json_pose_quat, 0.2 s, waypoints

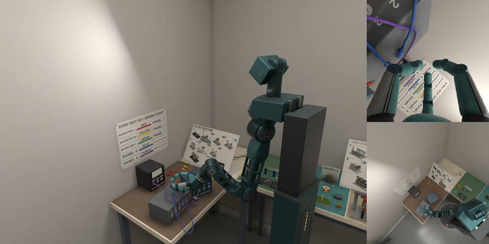R 373 334 179, 78 57 -26, 10 30 95, 26, tips 0 -21 153, 18 11 152, -18 10 152. Base. Camera -456 961 867, 72 -62 -31, -67 -75 -4
{"arm": {"position": [0.373, 0.334, 0.179], "rotation": [0.324, 0.291, 0.738, 0.515], "gripper": 0.026, "thumb": [0.000, -0.021, 0.153], "index": [0.018, 0.011, 0.152], "middle": [-0.018, 0.010, 0.152]}, "base": [0.000, 0.000, 0.000]}

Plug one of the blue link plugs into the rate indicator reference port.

{"arm": {"position": [0.370, 0.335, 0.179], "rotation": [0.395, 0.106, 0.800, 0.440], "thumb": [0.000, -0.022, 0.153], "index": [0.019, 0.011, 0.152], "middle": [-0.019, 0.010, 0.152]}}
